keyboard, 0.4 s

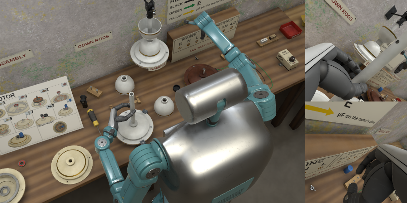R 293 1358 1275, 0 100 0, 56 0 83, 13, tips 17 27 106, 17 67 108, 6 44 74. L -81 1387 838, 88 3 47, 47 1 -88, 15, tips 15 -31 124, 21 -61 125, 4 -61 125. Base. Camera 2452, 1 84 53, 100 -1 0

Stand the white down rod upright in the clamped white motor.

L> f10 x15
